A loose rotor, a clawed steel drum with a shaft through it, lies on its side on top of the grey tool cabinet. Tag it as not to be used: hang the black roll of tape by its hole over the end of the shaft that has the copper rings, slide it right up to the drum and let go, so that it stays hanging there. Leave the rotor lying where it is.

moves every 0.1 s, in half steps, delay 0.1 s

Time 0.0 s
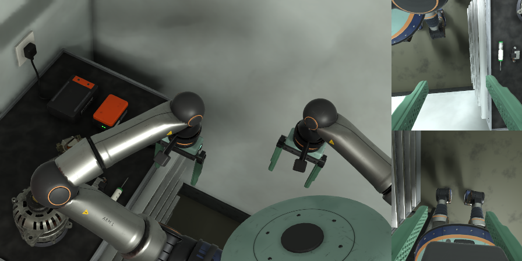C553 R589773419501600500590499456080e637727369 L522771414500600500410500543080e462730380

hold
L498506510498496500500e498504512
L493514526496488502500e497508532
L489524550494478504500e501506542
L484536570490468504500e509500542
L484544580488460504500
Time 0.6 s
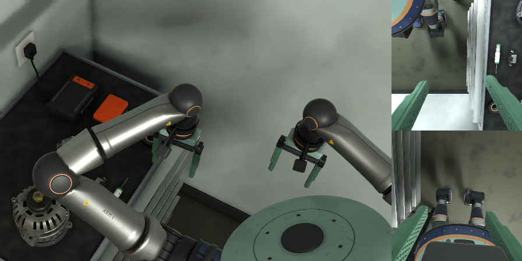C553 R589773419501600500590499456080e637727369 L519776424498600494404500529080e463731388

L483548586488456502500
L481550585488456502500
L481552585486454500500
L483552586486452500500
L485554586486448498500
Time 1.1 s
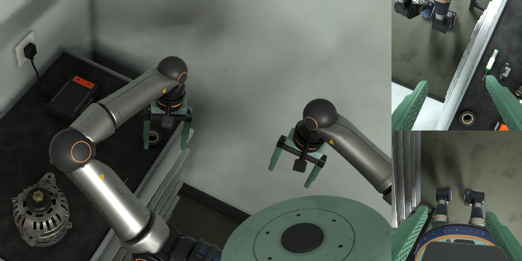C553 R589773419501600500590499456080e637727369 L514790447503598480401500486080e469731403

L488556582486448496500e528514559
L488558580486446494500
L490556578486446492500
L492554572486446490500
L494554568488446490500
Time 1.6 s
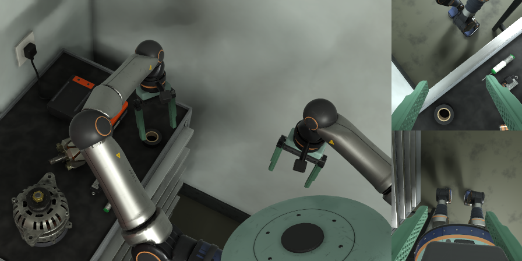C553 R589773419501600500590499456080e637727369 L511804466519594472417500444080e474736416

L494552562490448488497
L496550558490448486500
L496552554492446486497
L496552552494446486500
L497550548494446484500
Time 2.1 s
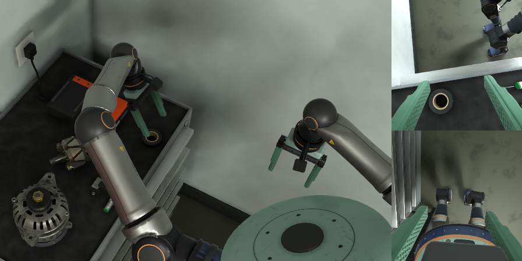C553 R589773419501600500590499456080e637727369 L510818482543588478455500411075e475748426

L499548542497446482500
L499548538498446484496
L499548532500448484500e468524485
L499548530501448482500e467522479
L499546526503448482500
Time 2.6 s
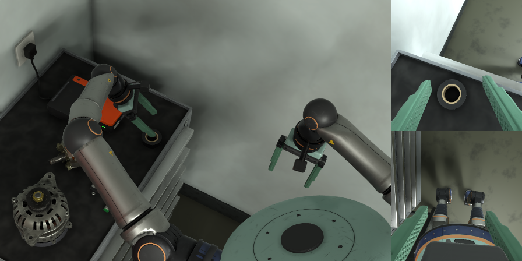C553 R589773419501600500590499456080e637727369 L510832493562579503504500400071e468757426

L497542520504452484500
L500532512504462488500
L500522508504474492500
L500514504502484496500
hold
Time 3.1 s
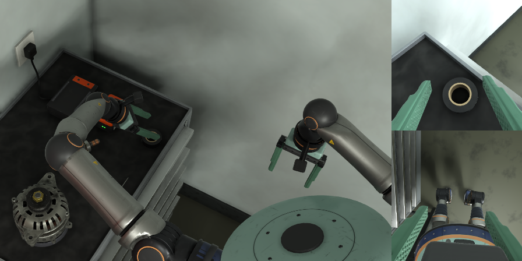C553 R589773419501600500590499456080e637727369 L510841497565571528540500408071e459764419

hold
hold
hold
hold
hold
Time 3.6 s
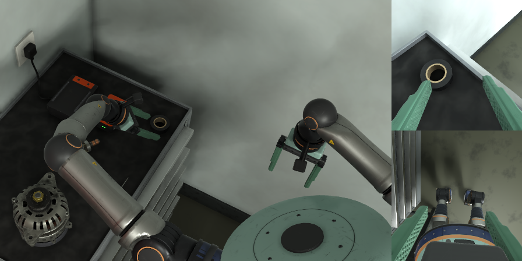C553 R589773419501600500590499456080e637727369 L509841497565571528540500409071e459764419

hold
hold
L508500514500496500500
L515496530500492500500
L523494549500488500500
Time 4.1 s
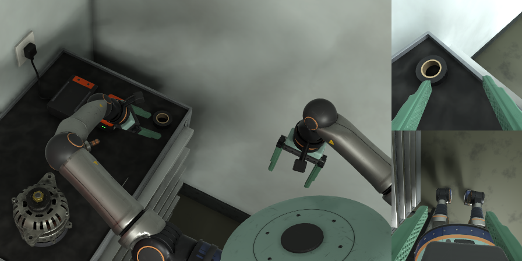C553 R589773419501600500590499456080e637727369 L511841499564571530542500409071e459764420

L530496561500484500500
L532504567500478500500
L528510559502474500500
L519512539502476500500
L505512518500482500500
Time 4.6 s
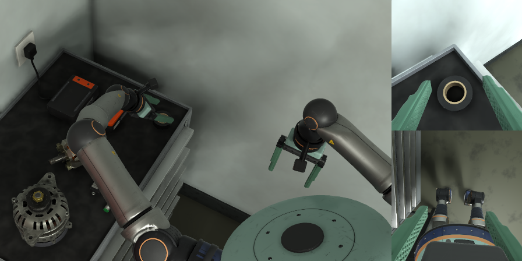C553 R589773419501600500590499456080e637727369 L518842515556571542560500420071e471763430

L500508508
L500504502
hold
hold
L498508500
L496520500502498498500
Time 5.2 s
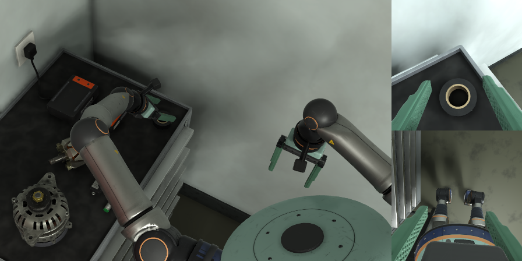C553 R589773419501600500590499456080e637727369 L518843516555571544563500422071e471763431

L498530500
L500534500500500500500
L500534500
L500530500
L498524500
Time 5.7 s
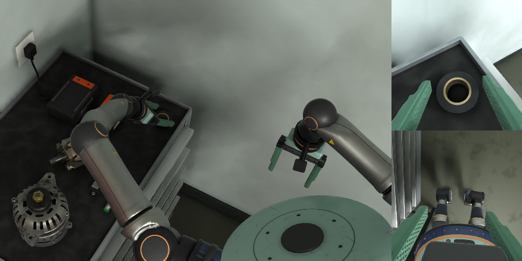C553 R589773419501600500590499456080e637727369 L518852516555571545563500422071e471769432

L500516500
L500508500
hold
hold
hold
L500500500500500500460
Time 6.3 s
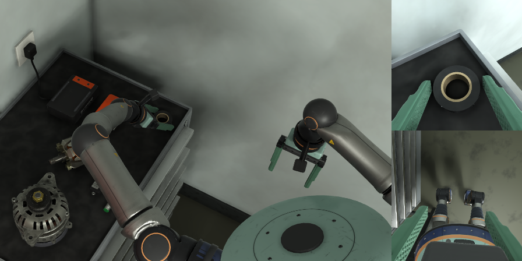C553 R589773419501600500590499456080e637727369 L518855516555571545563500422071e471771433

L500500500500500500460
L500500500500500500460
L500500500500500500460
L500500500500500500490
L500500500500500500490
L500500500500500500490
hold
L502492500498500504500
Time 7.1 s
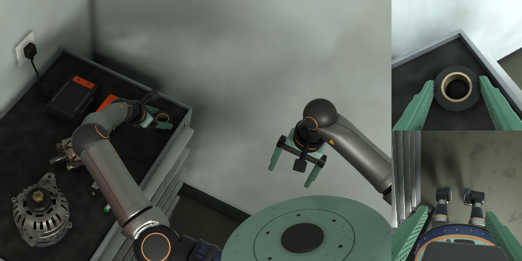C553 R589773419501600500590499456080e637727369 L518855516555571545563500422061e471771433

L502474500494500510500
L506456498487498522500
L502440496481496535500
L490432492477494545500
L478434485473492549500e608412503
